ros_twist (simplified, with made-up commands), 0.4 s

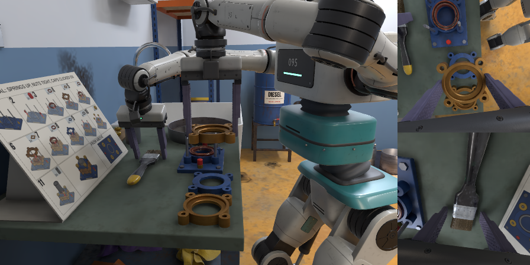R 551 -101 18, -13 -35 -93, 95 -32 -1, 74. L 417 136 144, 0 0 -100, -97 25 0, 94. Base. Camera 584 796 331, -19 -94 -27, -98 21 -2

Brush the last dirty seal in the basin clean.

right_twist: {linear: {x: 0.000, y: 0.002, z: -0.007}, angular: {x: -0.02, y: -0.01, z: 0.00}}
right_gripper: {position: 0.034}
left_twist: {linear: {x: 0.000, y: 0.000, z: 0.000}, angular: {x: 0.00, y: 0.00, z: 0.00}}
left_gripper: {position: 0.084}
cmd_vel: {linear: {x: 0.000, y: 0.000}, angular: {z: 0.000}}
